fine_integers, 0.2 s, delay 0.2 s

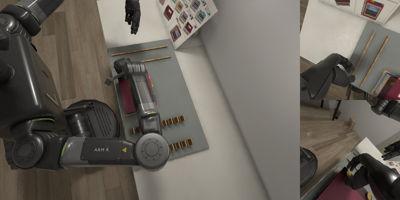R 380 22 881, 0 0 -100, -10 100 0, 27, tips 16 25 124, 24 68 125, 6 68 125, -10 40 66, -22 39 60. L 519 200 948, -44 -59 -67, -42 -53 74, 15, tips 15 -32 125, 24 -62 126, 6 -62 126, -10 -41 66, -21 -40 59. Base. Camera 292 -346 1592, 22 25 -94, 90 -42 9
37984,2231,88127,1521,-31373,22,2730,1554,2542,12389,2355,6781,12537,642,6764,12528,-978,4042,6576,-2160,3928,5961,51932,20036,94751,22034,-7603,-3168,1490,1471,-3202,12482,2388,-6210,12563,638,-6174,12576,-986,-4058,6562,-2100,-3954,5913,0,0,0

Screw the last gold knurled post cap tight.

38073,2243,88103,1252,-31412,-70,2054,1454,2842,12389,2355,6281,12537,642,6264,12528,-980,4038,6529,-2117,3927,5898,51935,20036,94740,22045,-7601,-3175,1449,1467,-3209,12480,2379,-6137,12602,638,-6145,12561,-989,-4057,6510,-2150,-3955,5850,-1,-9,-3
